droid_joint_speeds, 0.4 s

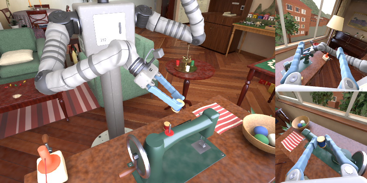R joints 60 24 -51 98 -156 76 -4, 690 5 1052, 64 51 -58, 64 -77 3, 28. L joints 58 45 1 140 -119 90 5, 404 137 1365, 59 -80 -13, -79 -60 10, 124. Camera 1018 -325 1386, -74 40 -55, 48 88 -1

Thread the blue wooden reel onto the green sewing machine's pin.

[0.03, 0.06, 0.02, -0.13, 0.08, -0.09, -0.04, 0.83, 0.00, 0.00, 0.00, 0.00, 0.00, 0.00, 0.00, 0.00]
